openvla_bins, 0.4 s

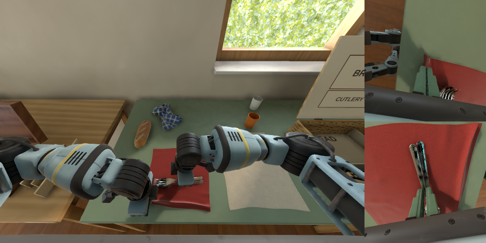R -5 229 484, -11 72 68, 11 69 -72, 7. L -122 286 439, 0 72 70, 0 -70 72, 2. Base. Head 0 45. Camera 531, 0 -71 -70

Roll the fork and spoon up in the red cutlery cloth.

128 128 128 128 128 128 41 128 128 128 128 128 128 0 128 128 128 128 128
